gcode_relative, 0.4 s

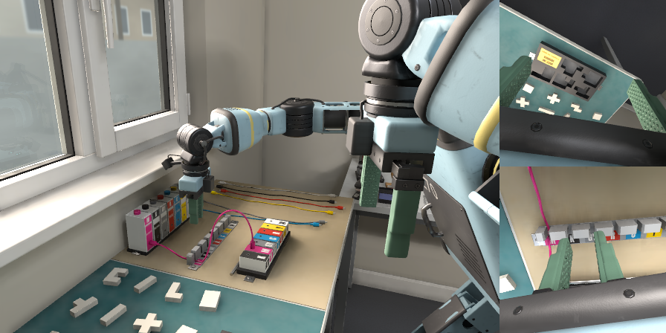R 656 -125 100, 2 -2 -100, -13 -99 2, 26. L 331 349 340, 1 0 -100, 0 100 0, 110. Base. Camera 453 742 526, 7 -95 -31, -100 -8 1

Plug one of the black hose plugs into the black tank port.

T1 G91 G1 X-16.9 Y-89.5 Z16.5 A1.2 B5.9 C30.8 S26.3
